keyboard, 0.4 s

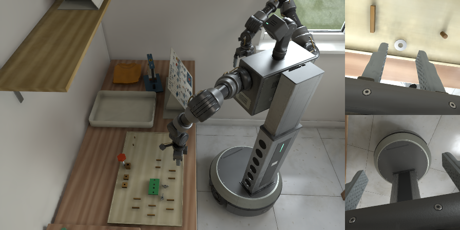R 443 1069 1462, 0 100 0, 89 0 46, 110. L 9 1215 801, 0 100 1, 11 -1 99, 42. Base. Camera 2063, -2 73 68, 100 2 0

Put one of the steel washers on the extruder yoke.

L> d2 f4 s3
